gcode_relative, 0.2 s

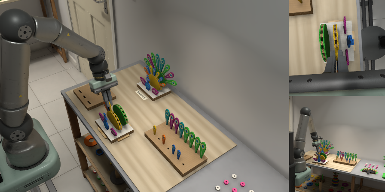R 414 -11 134, -1 -33 -94, -100 1 0, 5. Camera 12 -855 971, 43 62 -65, 82 -58 0

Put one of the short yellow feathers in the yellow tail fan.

G91 G1 X0.2 Y-1.2 Z-2.4 A0.0 B0.0 C0.0 S6.0
